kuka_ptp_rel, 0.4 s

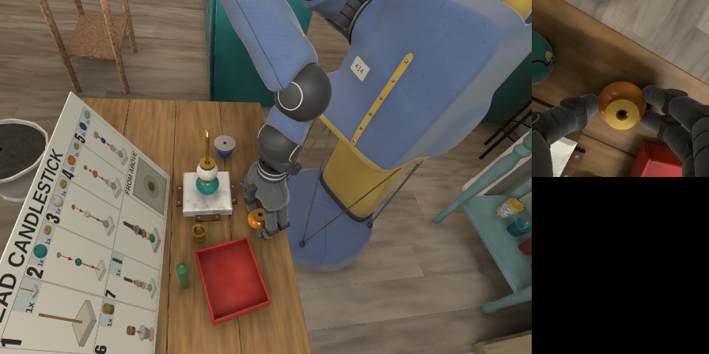R joints 119 6 -111 114 -62 19 107, 588 138 24, 0 0 -100, 0 100 0, 46, tips 0 -35 176, 15 34 177, -15 34 178. Torso joints 466. Camera 862 399 663, -44 -44 -79, -82 54 16

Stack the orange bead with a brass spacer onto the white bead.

PTP_REL {A1 1.15, A2 0.12, A3 0.17, A4 -0.08, A5 0.14, A6 1.21, A7 -0.03}
GRIP(30.4)
SET_thumb({thumb_x 0.0, thumb_y 2.7, thumb_z -0.3})
SET_index({index_x 0.0, index_y -3.4, index_z -0.9})
SET_middle({middle_x 0.0, middle_y -3.3, middle_z -0.7})
SET_torso({t1 -1.0})
